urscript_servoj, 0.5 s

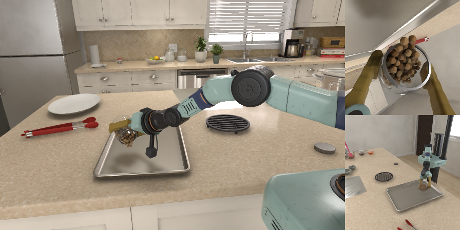R joints -48 67 60 0 -12 -144, 456 446 83, 60 68 -42, -44 72 54, 68. Torso joints 769. Camera -205 369 375, 93 -11 -35, -12 -99 -2
servoj([-0.8442, 1.1682, 1.0410, -0.0012, -0.2057, -2.5061])
rq_move(83)
set_torso([0.769])

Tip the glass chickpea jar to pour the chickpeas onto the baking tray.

servoj([-0.7667, 1.2271, 1.1117, 0.0069, -0.5220, -2.7651])
rq_move(107)
